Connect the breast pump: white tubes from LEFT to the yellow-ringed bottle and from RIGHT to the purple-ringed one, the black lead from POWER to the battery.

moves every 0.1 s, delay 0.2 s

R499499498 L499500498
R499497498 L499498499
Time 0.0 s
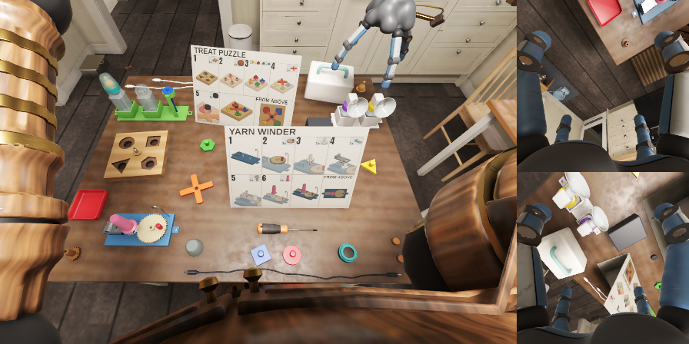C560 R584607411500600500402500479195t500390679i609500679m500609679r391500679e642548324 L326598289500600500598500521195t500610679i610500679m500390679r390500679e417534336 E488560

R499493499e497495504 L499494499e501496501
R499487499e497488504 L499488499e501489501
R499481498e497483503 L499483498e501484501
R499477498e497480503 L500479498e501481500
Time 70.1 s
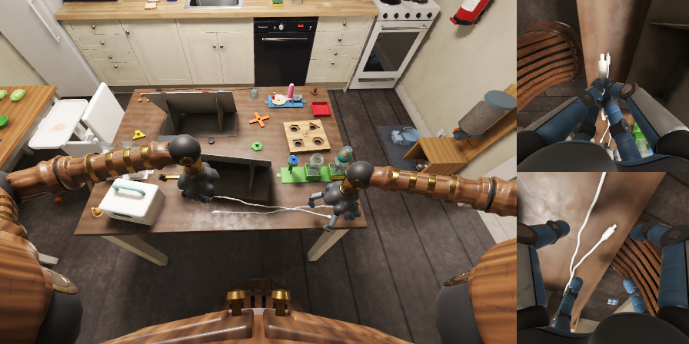C557 R571713338493600500463497407129t500421679i569500679m500570679r431500679e655599286 L451682339500600501429499570001t500511682i510501684m500491683r491501683e354606301 E500557

R496501499499512503500t500512500i488500500m500488500r512500500 L525458499
R495501499499511503500t500512500i488500500m500488500r512500500 L526458498r547499466
R496501499499509502500t500512500i488500500m500488500r512500500 L528460498e524465537
R497501499500507502500t500512500i488500500m500487500r512500500 L530462499e525461537
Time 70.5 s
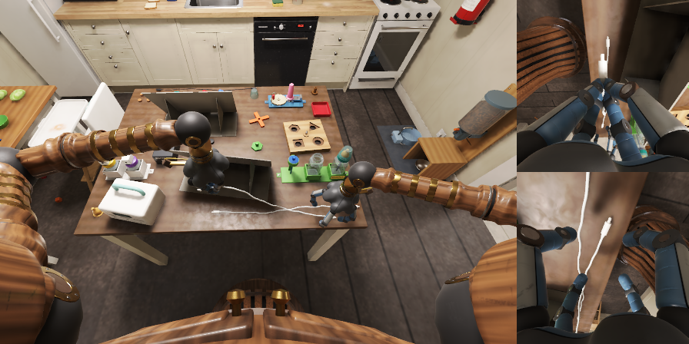C557 R569714338488599499446493416102t500434679i554500679m500555679r446500679e655604281 L462663339500600500429500570000t500511682i509501683m500491683r491501683e361600313 E500557

R497501499500506502500t500512500i488500500m500487500r512500500 L531462499
R498502499499505501500t500512500i488500500m500487500r512500500 L533463499
R498502499499504501500t500512500i487500500m500487500r513500500 L534465499
R498503499500504501500t500512500i494500500m500494500r506500500 L534466498
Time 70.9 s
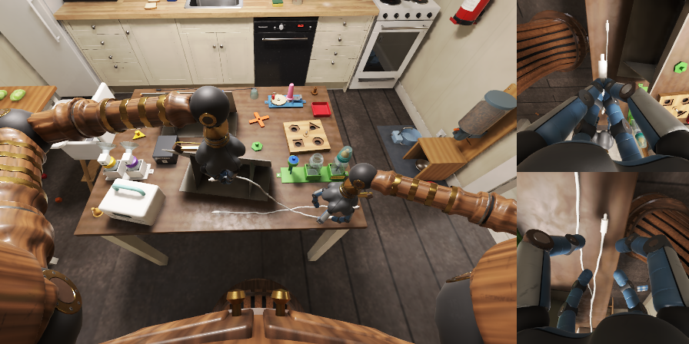C557 R568715338485599500436490424070t500450679i540500679m500540679r460500679e655608277 L475646339500600500429500571000t500511682i509501683m500491683r491501683e372587328 E500557

R498503499500503500500t500512500i494500500m500493500r506500500 L534467498500501500500
R498502499500502500500t500512500 L535468498
R499502499500502500500t500502499i493500498m500492498r507500498 L535469498
R499502498t500502499i498500499m500499499r502500499 L534471498t500470480i455499470m500544470r544499470
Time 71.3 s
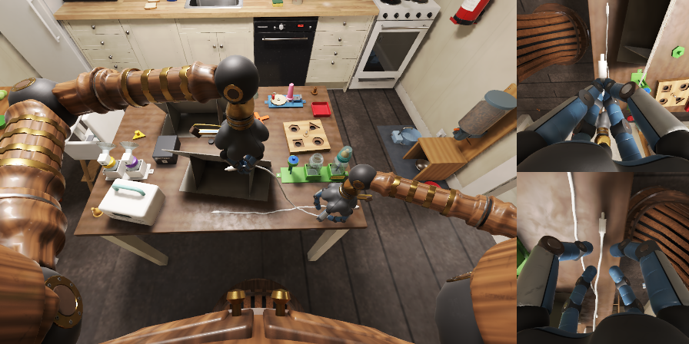C557 R567716338484599500432488428043t500466679i529500679m500529680r471500679e654610276 L490631339499600500430499571000t500511682i509501683m500491683r491501683e388578340 E500557

R498502498500501500500t500503500 L531475498t500469479i454499468m500545468r545499468e532470513
R498501499 L526478498t500469480i455499469m500544470r544499470e523457509
R499500499 L517483499t500468479i454499468m500545468r546499468e514463504
R499500499e498502500 L510489499t500467478i452499466m500547466r547499466e508475501
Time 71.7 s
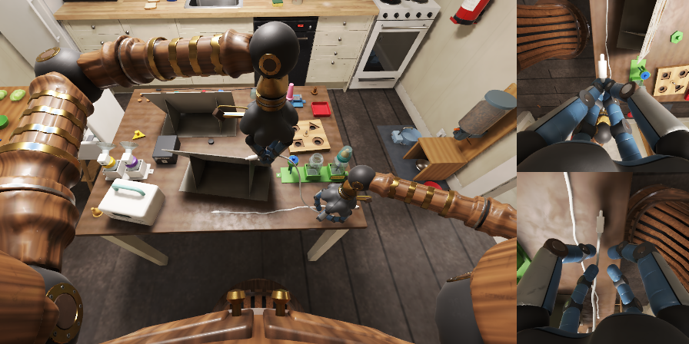C557 R567717338483599500430488429033t500472678i525500678m500525678r475500678e654611276 L506617338499600500430499571000t500511682i509501683m500491683r491501683e404565348 E500557

Re500507499 L503497498e503491500
Lt500470480i455499470m500544470r544499470
Lt500475485i464499478m500535478r535499478
Lt500481489i473499485m500526485r527499485
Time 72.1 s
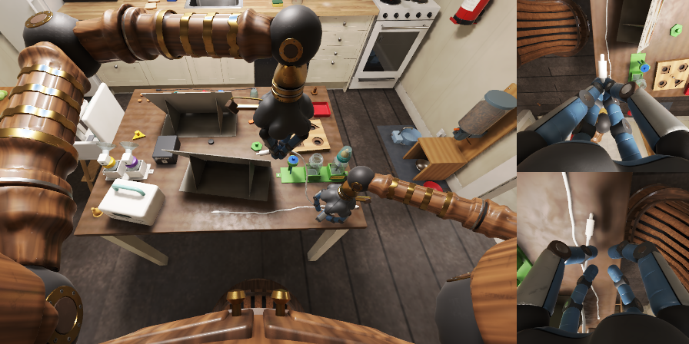C557 R567718338483599500430488429032t500474679i525500678m500526679r475500678e653612275 L511613338499600500430499571000t500511682i509501683m500491683r491501683e409553350 E500557

hold
L499499498m500527485
hold
R498499499 L498499498
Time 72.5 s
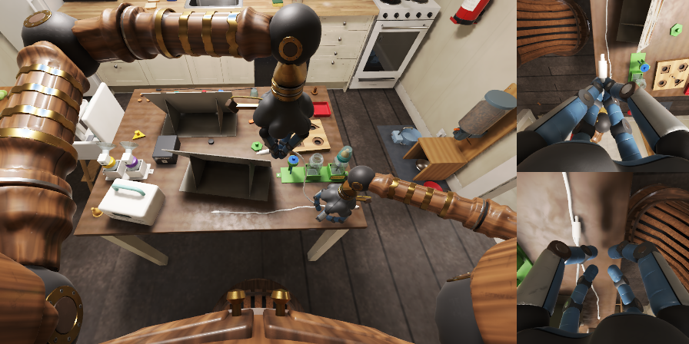C557 R567718338483599500430488429032t500474679i525500678m500526679r475500678e653612275 L512613339500600500430500571001t500511682i510500684m500491684r491501683e409554349 E500557

hold
hold
hold
hold
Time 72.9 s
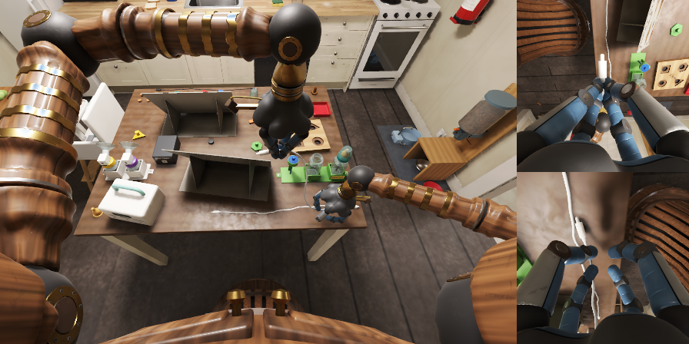C557 R566718338483599500430488429032t500474679i525500678m500526679r475500678e653612275 L511613338500600500430500571001t500511682i510500684m500491684r491501683e409554349 E500557

hold
hold
hold
hold
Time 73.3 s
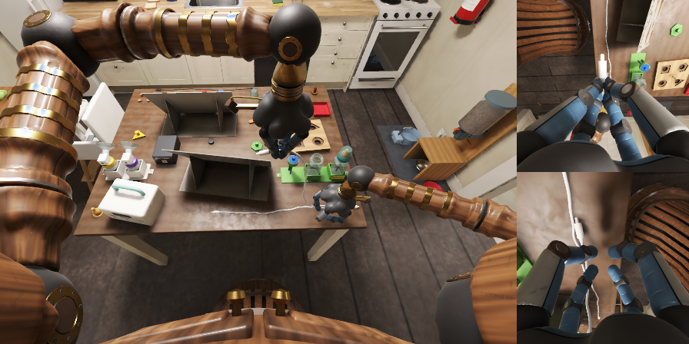C557 R566718338483599500430488429032t500474679i525500678m500526679r475500678e653612275 L511613338500600500430500571001t500511682i510500684m500491684r491501683e409554349 E500557

hold
hold
hold
hold
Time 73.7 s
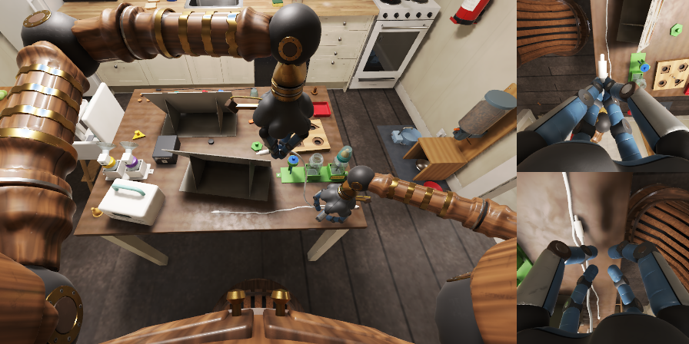C557 R566718338483599500430488429032t500474679i525500678m500526679r475500678e653612275 L511613338500600500430500571001t500511682i510500684m500491684r491501683e409554349 E500557

hold
hold
hold
hold
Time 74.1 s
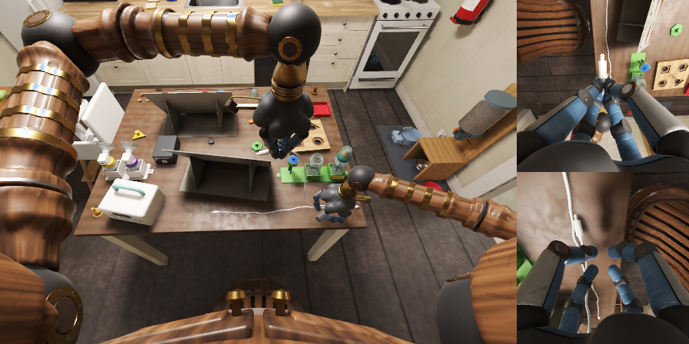C557 R566718338483599500430488429032t500474679i525500678m500526679r475500678e653612275 L511613338500600500430500571001t500511682i510500684m500491684r491501683e409554349 E500557

hold
hold
hold
R499500501500498501500
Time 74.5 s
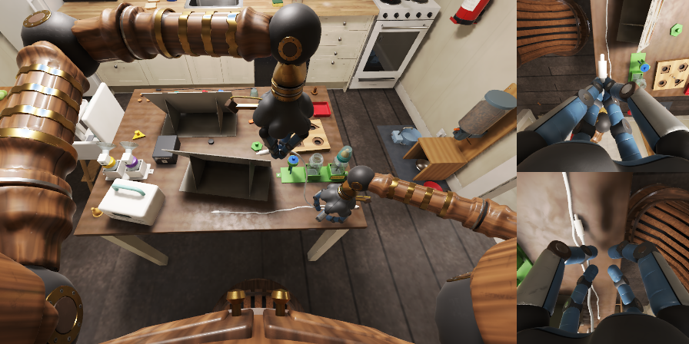C557 R566718338483599500430488429032t500474679i525500678m500526679r475500678e653612275 L511613338500600500430500571001t500511682i510500684m500491684r491501683e409554349 E500557

R500502504500496501500
R501504508500493500500
R502505511500489500500
R502507511500488501500
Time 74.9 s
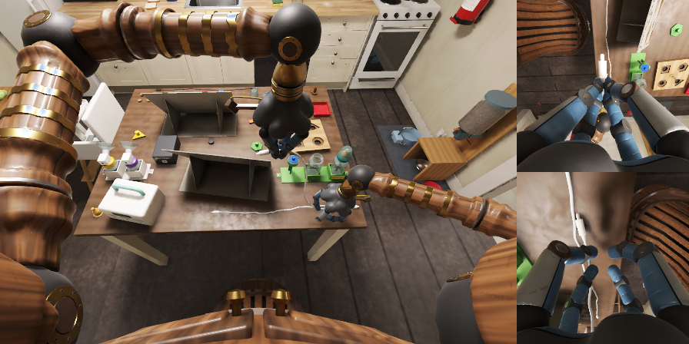C557 R566719339482598499432487427032t500474679i525500678m500526679r475500678e653612277 L511613338500600500430500571001t500511682i510500684m500491684r491501683e409554349 E500557

R502508511501489501500
R501510508501491500500
R501511505500494500500
R500510502
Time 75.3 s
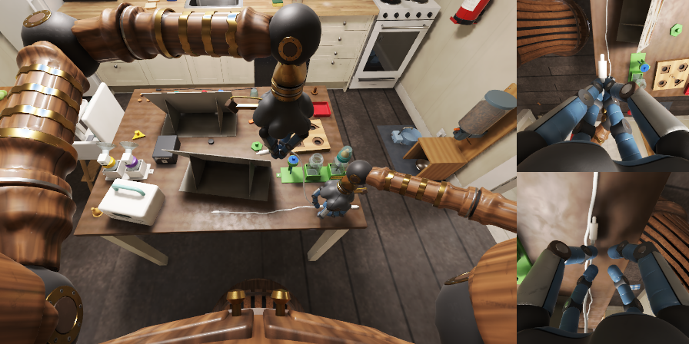C557 R568722344482598496446487417032t500474679i525500678m500526679r475500678e651610283 L511613338500600500430500571001t500511682i510500684m500491684r491501683e409554349 E500557

R500507500
hold
hold
R499500499
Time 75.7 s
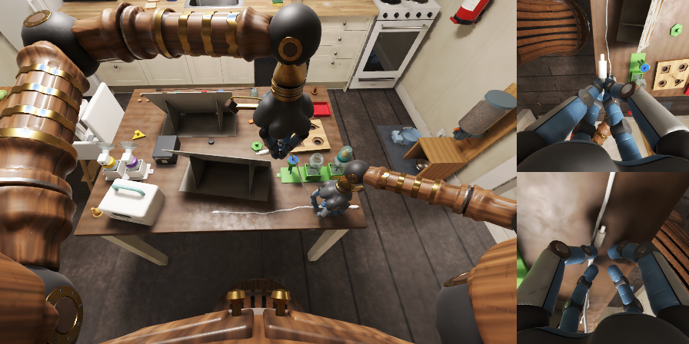C557 R568727346482598495451486414032t500474679i525500678m500526679r475500678e649611285 L511613338500600500430500571001t500511682i510500684m500490684r491501683e409554349 E500557

Rr499499501
hold
hold
hold
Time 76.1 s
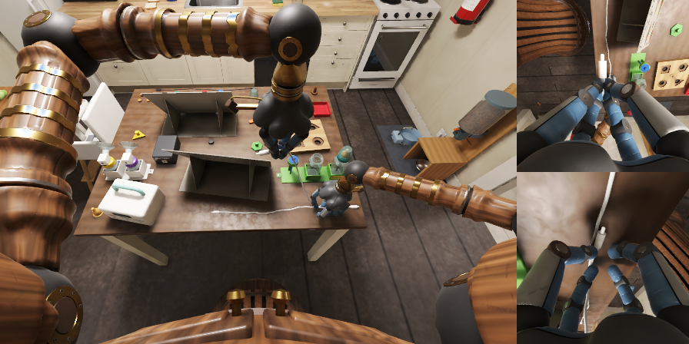C557 R568727346482598495450487414032t500475679i525500678m500526679r474500679e649611285 L511613338500600500430500571001t500511682i510500684m500490684r491501683e409554349 E500557

R499499500500502500500 L499497498
R499499501500506499500 L500494498
R498500502501509499500 L501490498
R498500504501512499500 L502488498
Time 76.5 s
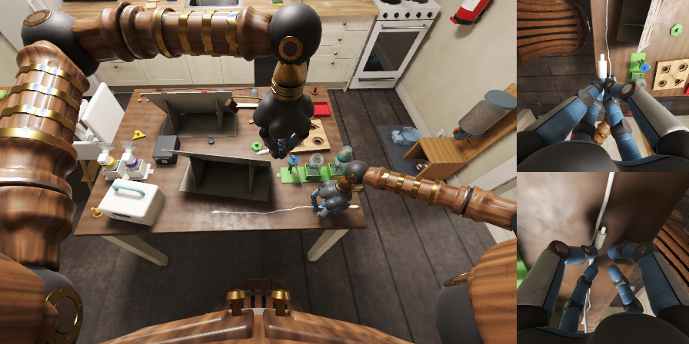C557 R568727346482598496448487415032t500475679i525500678m500526679r474500679e649611285 L512613338500600500430500571001t500511682i510500684m500490684r491501683e409553349 E500557

R498500504500513499500 L502487499t500480488i470500483m500529483r529499483
R499501504500512499500r500498500 L502487499t500477486i466500480m500533480r533499480
R498501503500510499500 L501489498t500475485i463500477m500537477r537499477
R498501502500508499500r500497500 L500491498t500472482i459500473m500541473r541499473
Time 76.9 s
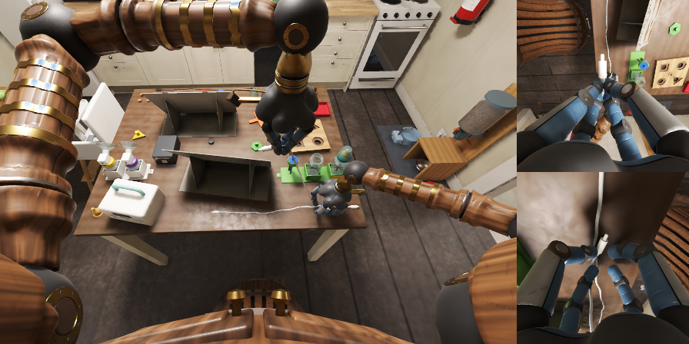C557 R567727349482598499434488426032t500475679i525500678m500526679r474502679e649614283 L513608338499600500430500571001t500511682i509500684m500490684r491501683e410551349 E500557

R499501501r500495500 Lt500470480i456500470m500544470r544499470
Lt500468478i452500466m500548466r548499466
L499497499
Rr499495500
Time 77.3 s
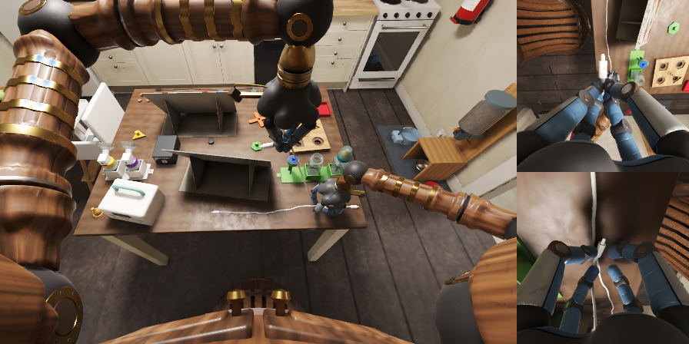C557 R567727350482598501428488432032t500474679i525500678m500526679r475502679e648617281 L514606338499600500430499571000t500511682i509500683m500491683r491501683e411549349 E500557

Rr499494500
hold
hold
Rr500495501
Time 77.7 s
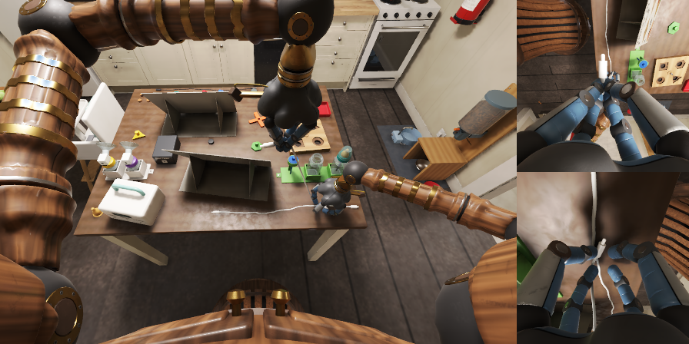C557 R567727350482598501428488432032t500474679i525500678m500526679r474501678e648617281 L514606338499600500430500571000t500511682i509500683m500491683r491501683e412549349 E500557

hold
hold
hold
hold
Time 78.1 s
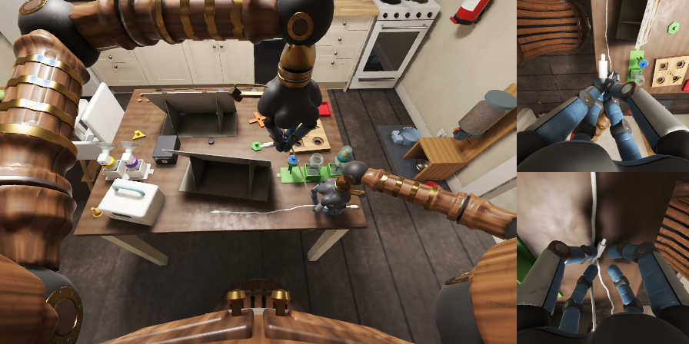C557 R567727350482598501428488432032t500474679i525500678m500526679r474500679e648617281 L514606338499600500430499571000t500511682i509500683m500491683r491501683e412549349 E500557

hold
hold
hold
hold
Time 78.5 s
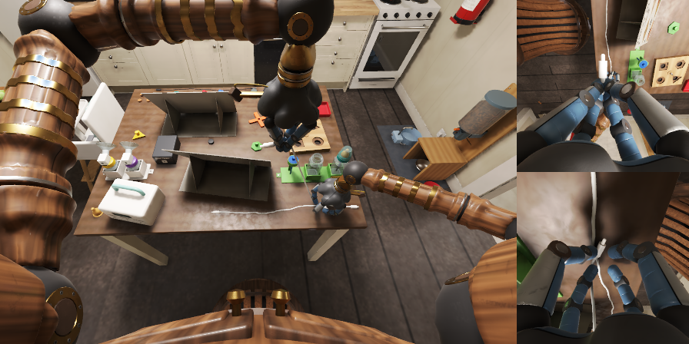C557 R567727350482598501428488432032t500474679i525500678m500526679r474500679e648617281 L514606338499600500430499571000t500511682i509500683m500491683r491501683e412549349 E500557

hold
hold
Rt500499500
hold
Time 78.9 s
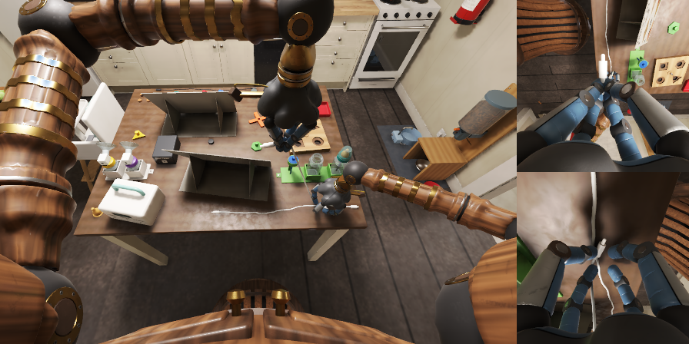C557 R567727350482598501428488432032t500474679i525500678m500526679r474500679e648617281 L514606338499600500430499571000t500511682i509500683m500491683r491501683e412549349 E500557

hold
Rt500501500
Rt500501500
hold
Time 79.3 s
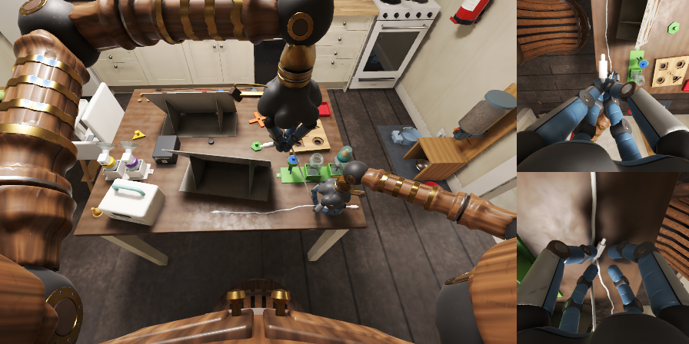C557 R567727350482598502428488432033t500473679i525500678m500526679r474500679e648617281 L514606338499600500430499571000t500511682i509500683m500491683r491501683e412549349 E500557

hold
R500502500499503499500
R499502501499507498500
R499502502499510498500
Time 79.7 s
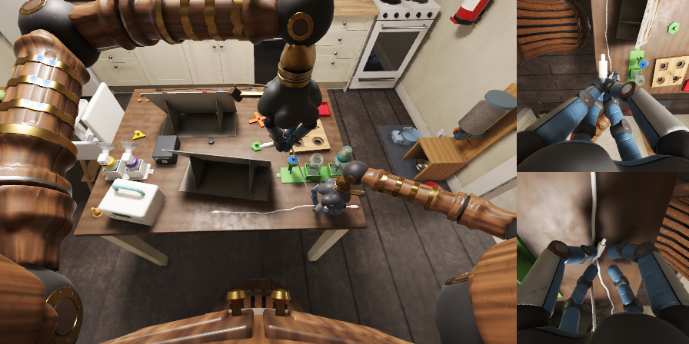C557 R567727350482598501427488432032t500474679i525500678m500526679r474500679e648617281 L514606338499600500430499571000t500511682i509500683m500491683r491501683e412549349 E500557

R498502503499512498500r499495500 L498497498
R498503504499514497500
R498503504499514497500
R497503504499514498500r498494501
